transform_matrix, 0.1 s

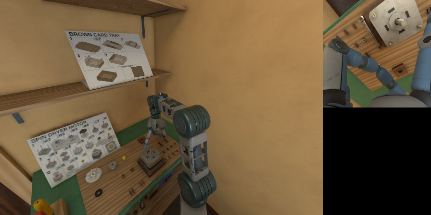R 550 -52 183, -4 0 -100, 85 53 -3, 2, tips 0 -10 128, 115 0 146, 0 11 128, -109 0 150. Base. Camera 24 129 728, 80 -33 -50, -38 -93 0
matrix: -0.527 0.849 -0.040 0.550 0.849 0.528 0.002 -0.052 0.022 -0.033 -0.999 0.183; gripper: 0.002; thumb: 0.000 -0.010 0.128; index: 0.115 0.000 0.146; middle: 0.000 0.011 0.128; ring: -0.109 0.000 0.150
base: 0.000 0.000 0.000

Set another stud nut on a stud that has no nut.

matrix: -0.764 0.644 -0.038 0.550 0.645 0.764 -0.011 -0.039 0.022 -0.033 -0.999 0.179; gripper: 0.000; thumb: 0.000 -0.008 0.126; index: 0.115 0.000 0.147; middle: 0.000 0.008 0.125
